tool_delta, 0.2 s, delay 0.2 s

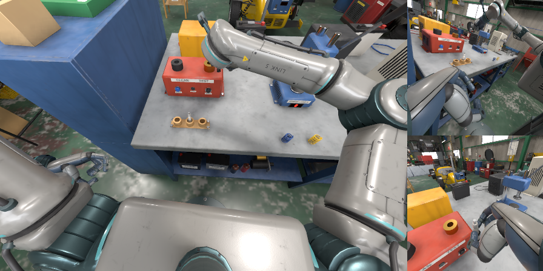R 55 304 500, -35 78 52, 84 1 55, 0, tips 18 36 104, 19 58 104, 7 33 70, -8 29 64, -17 31 57. L -315 435 104, 70 55 -46, -55 1 -84, 8, tips 18 -29 104, 18 -67 105, 7 -36 86, -8 -32 78, -18 -32 70. Camera 1429, 0 86 51, 100 0 0

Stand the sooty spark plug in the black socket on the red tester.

R566463563514504484500t500504497i501494497m500500500r499500499l501500501 L500500500500500500499i499500499m500500500r500500500l500500500
